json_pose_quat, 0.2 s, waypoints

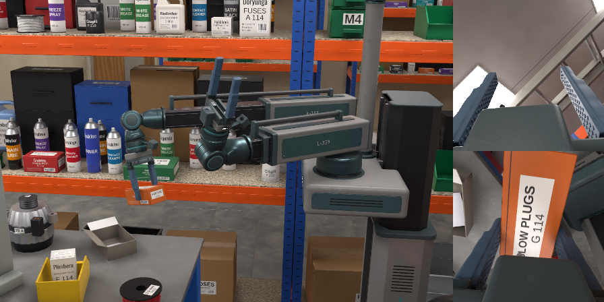R 640 134 180, -23 19 -95, -62 -78 0, 59. L 345 482 628, -22 31 93, -53 76 -38, 80. Camera 204 1689 817, 11 -95 -30, -99 -12 1
{"right": {"position": [0.640, 0.134, 0.180], "rotation": [0.052, -0.933, 0.326, 0.143], "gripper": 0.059}, "left": {"position": [0.345, 0.482, 0.628], "rotation": [0.937, -0.182, -0.059, 0.292], "gripper": 0.080}}

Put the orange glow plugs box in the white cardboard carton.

{"right": {"position": [0.656, 0.187, 0.182], "rotation": [0.060, -0.922, 0.349, 0.157], "gripper": 0.052}, "left": {"position": [0.345, 0.482, 0.627]}}
